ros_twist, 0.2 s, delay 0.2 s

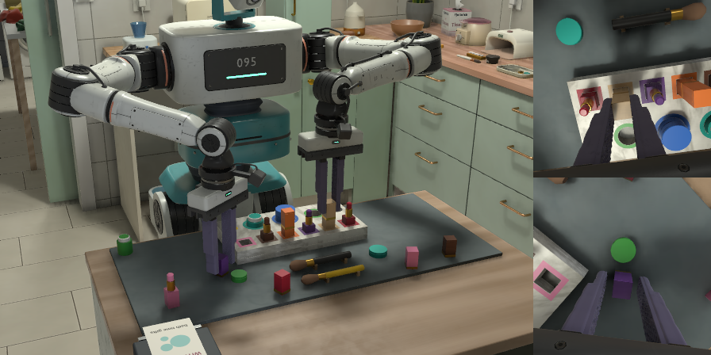R 498 -192 36, 0 -1 -100, 54 -84 1, 41. L 443 72 87, 0 0 -100, -1 -100 0, 21. Base. Camera 1631 -549 698, -86 35 -38, 38 93 -1

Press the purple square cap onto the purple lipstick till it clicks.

right_twist: {linear: {x: 0.000, y: 0.000, z: 0.000}, angular: {x: 0.00, y: 0.00, z: 0.00}}
right_gripper: {position: 0.009}
left_twist: {linear: {x: 0.000, y: 0.000, z: 0.003}, angular: {x: 0.00, y: 0.00, z: 0.00}}
left_gripper: {position: 0.032}
cmd_vel: {linear: {x: 0.000, y: 0.000}, angular: {z: 0.00}}
